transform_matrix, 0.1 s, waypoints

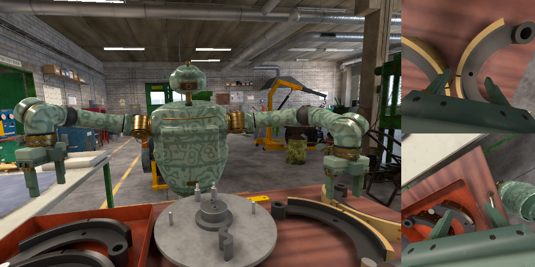R 510 -413 153, -1 -1 -100, -99 14 1, 74. L 516 475 73, -1 0 -100, -3 100 0, 78. Base. Camera 1040 13 358, -99 4 -14, 5 100 -4
right matrix: -0.142 -0.990 -0.006 0.510 -0.990 0.142 -0.008 -0.413 0.009 0.005 -1.000 0.153; gripper: 0.074
left matrix: -1.000 -0.027 -0.010 0.516 -0.027 1.000 0.000 0.475 0.010 0.000 -1.000 0.073; gripper: 0.078
base: 0.000 0.000 0.000

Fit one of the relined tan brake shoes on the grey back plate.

right matrix: -0.142 -0.990 0.007 0.510 -0.990 0.142 -0.015 -0.413 0.014 -0.009 -1.000 0.153
left matrix: -1.000 -0.027 -0.010 0.516 -0.027 1.000 0.000 0.475 0.010 0.001 -1.000 0.067; gripper: 0.070
